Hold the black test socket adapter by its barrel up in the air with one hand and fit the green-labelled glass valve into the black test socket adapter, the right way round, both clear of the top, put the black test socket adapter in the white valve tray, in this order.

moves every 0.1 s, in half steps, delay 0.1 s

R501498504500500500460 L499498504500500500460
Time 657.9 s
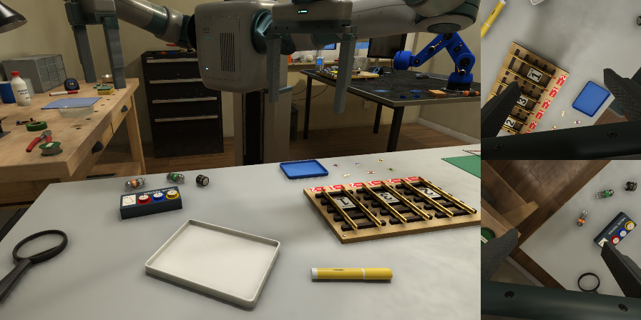C523 R420529430500600500576500435128e379468504 L529535394500600500424500565128e605490424

R506504502498504499460 L494502504499504502460
R516510501497512497460 L486508504501512504460
R530524497496524494460 L473518504501524509460
R546536494494536492460 L460530506503536511460
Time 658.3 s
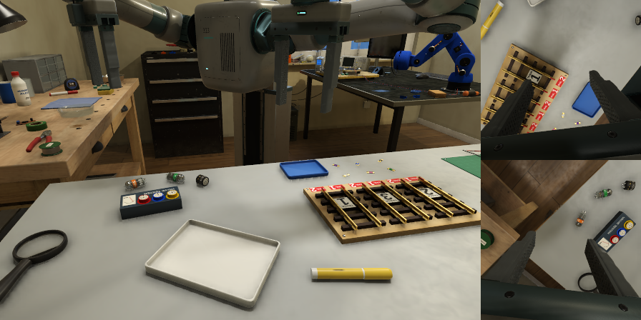C523 R421530429501600499574499432062e379468504 L528536394499600501426499567071e605490424

R557546494493544489500 L449538506503544516477
R564550492494550487500 L445542507503548518500
R568550493494550485500 L443542506502548520500
R568550493495552484500 L441542508500548519500
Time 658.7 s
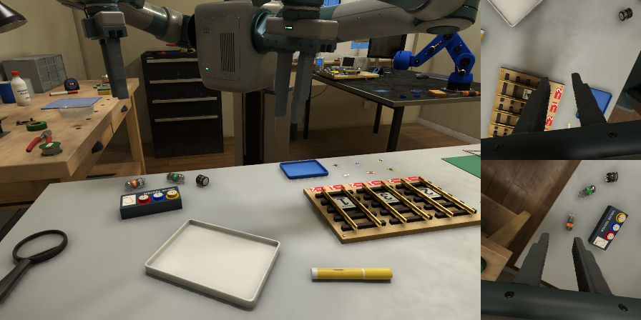C523 R430537428505600496556493417036e379471503 L521542394492600503443492582034e604490423

R568550493495552484500 L441542508499548521500
R566552492495552484500 L442542508497550520500
R566552492496550482500 L443542506497550522500
R566552492496550482500 L443542506495550522500
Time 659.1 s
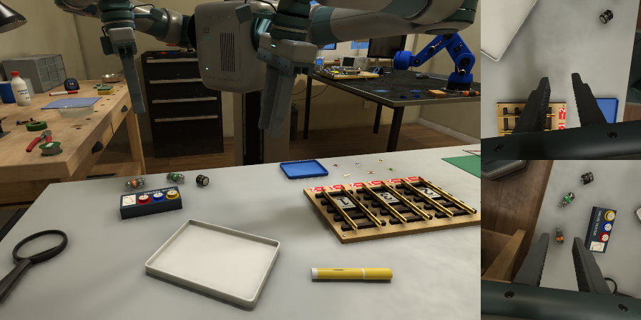C523 R440545426511599491530488405036e380475500 L512549395483598507468488594034e602491422

R568552493498550480500e512528483 L441542506494548523500
R566552492498550480500 L441542508492548523500
R566552492500550481500 L441540506492546523500
R566552492501550479500 L443540506491546522500
